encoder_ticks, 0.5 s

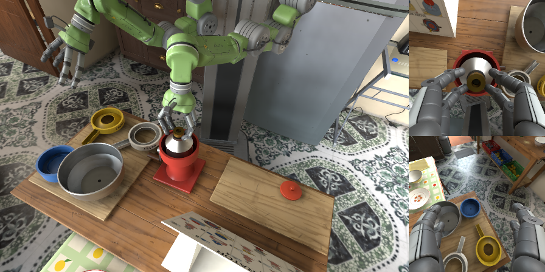R joints 44 -21 94 62 35 -109 125, 463 -568 360, 51 -49 -71, -70 -72 0, 126, tips 18 -74 147, 18 74 147, -18 74 147, -18 -74 147. L joints -40 37 57 12 37 -121 154, 559 -186 244, 17 -5 -98, -28 -96 0, 42, tips 18 29 147, 18 -29 147, -18 -23 149, -18 23 150. Torso joints 733. Base. Camera 1051 -93 807, -65 -1 -76, -8 100 5
2551,1808,3121,2752,2451,805,3473,126,18,-74,147,18,74,147,-18,74,147,-18,-74,147,1588,2473,2702,2190,2468,675,3802,42,18,29,147,18,-29,147,-18,-23,149,-18,23,150,733,0,0,2048

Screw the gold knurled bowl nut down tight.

2552,1802,3131,2745,2450,809,3470,126,18,-74,147,18,74,147,-18,74,147,-18,-74,147,1611,2661,2494,2151,2568,598,3917,42,18,29,147,18,-29,147,-18,-31,147,-18,30,147,733,0,0,2048
